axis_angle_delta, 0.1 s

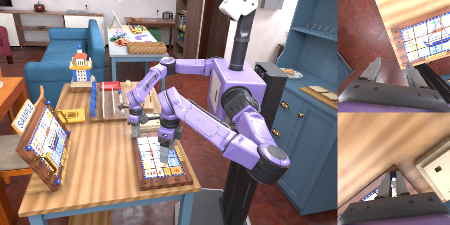R 503 17 35, 0 0 -100, -26 -97 0, 16. L 341 363 192, 0 0 -100, -27 -96 0, 67. Base. Camera 359 1054 733, -2 -88 -48, -100 -2 6

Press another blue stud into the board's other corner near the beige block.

right position: -0.1 0.1 0.3; rotation: 0.76 0.65 0.02 0.5; gripper: 2.7
left position: -0.1 0.0 0.0
base: 0.0 0.0 0.0
